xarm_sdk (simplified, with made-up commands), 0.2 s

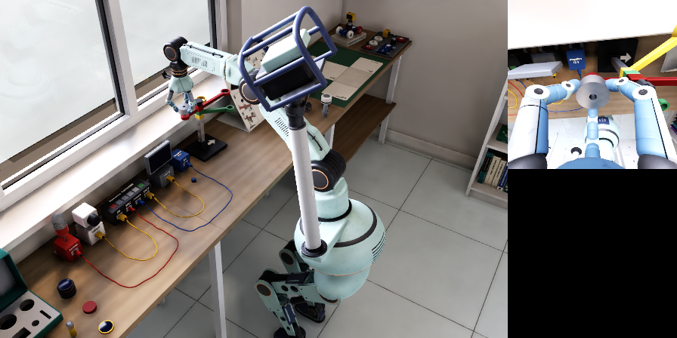R 584 20 266, 0 -1 -100, -58 -82 1, 41, tips 0 -28 145, 25 15 146, -25 15 145. Base. Camera -576 1255 1309, 43 -65 -63, -83 -55 0
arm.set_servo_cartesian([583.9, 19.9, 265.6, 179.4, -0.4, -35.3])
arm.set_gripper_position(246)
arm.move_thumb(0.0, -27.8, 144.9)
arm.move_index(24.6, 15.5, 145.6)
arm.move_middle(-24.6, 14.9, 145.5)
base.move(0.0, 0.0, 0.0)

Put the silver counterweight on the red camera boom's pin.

arm.set_servo_cartesian([583.9, 19.9, 261.6, 179.4, -0.4, -35.3])
arm.set_gripper_position(156)
arm.move_thumb(0.0, 8.0, 123.9)
arm.move_index(-20.3, -9.7, 107.6)
arm.move_middle(19.3, -11.4, 108.5)
